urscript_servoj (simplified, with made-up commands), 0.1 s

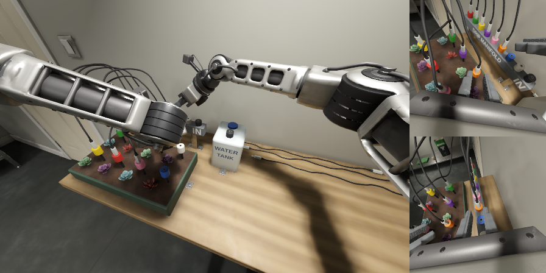R joints 95 12 -94 64 -65 43 -27, 591 100 195, 26 71 -65, 94 -34 1, 24. L joints 111 26 -112 124 -121 98 126, 454 141 167, 67 37 -65, 47 -88 -1, 24. Torso joints 414. Base. Head 0 40. Camera 125 0 437, 77 0 -64, 0 -100 0
right: servoj([1.6586, 0.2047, -1.6441, 1.1216, -1.1293, 0.7490, -0.4641])
right: rq_move(199)
left: servoj([1.9457, 0.4544, -1.9595, 2.1721, -2.1154, 1.7130, 2.1912])
left: rq_move(199)
set_torso([0.414])
set_base([0.000, 0.000, 0.0000])
set_head([0.0015, 0.6994])

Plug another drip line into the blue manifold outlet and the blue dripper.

right: servoj([1.7401, 0.2867, -1.6492, 1.2199, -1.1152, 0.8391, -0.4123])
left: servoj([2.0312, 0.4884, -1.9025, 2.2286, -2.0075, 1.6837, 2.0561])
set_base([0.000, 0.000, -0.0001])
set_head([0.0030, 0.6997])
